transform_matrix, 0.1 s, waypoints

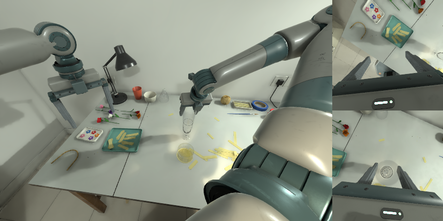R 447 -462 182, 36 -21 -91, -50 -87 0, 70. L 570 -57 299, 0 0 -100, 0 -100 0, 128. Camera 122 -55 623, 60 -47 -64, -62 -79 0
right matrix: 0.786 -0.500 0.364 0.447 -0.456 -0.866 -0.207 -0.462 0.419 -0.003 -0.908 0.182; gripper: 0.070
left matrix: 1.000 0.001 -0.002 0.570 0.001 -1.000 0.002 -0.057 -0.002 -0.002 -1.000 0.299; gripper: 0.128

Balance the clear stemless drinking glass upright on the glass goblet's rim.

right matrix: 0.787 -0.499 0.362 0.446 -0.451 -0.866 -0.214 -0.461 0.420 0.005 -0.908 0.175; gripper: 0.060
left matrix: 1.000 0.001 0.000 0.570 0.001 -1.000 0.000 -0.056 0.000 0.000 -1.000 0.299
